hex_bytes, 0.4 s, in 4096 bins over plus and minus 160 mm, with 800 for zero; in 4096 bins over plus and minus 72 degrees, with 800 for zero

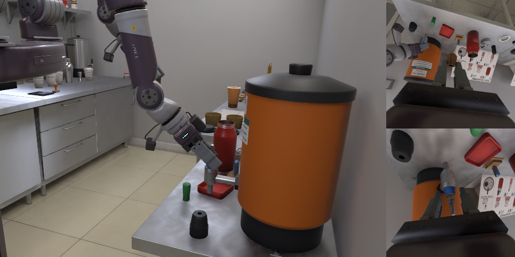R 60 282 726, 69 72 9, -12 -1 99, 44. L -102 102 938, 63 76 -17, 27 -1 96, 21. Base. Camera 430, 1 27 96, 100 -4 0

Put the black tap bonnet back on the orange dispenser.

8A37F7713800800800890800800800800800800D28800800800
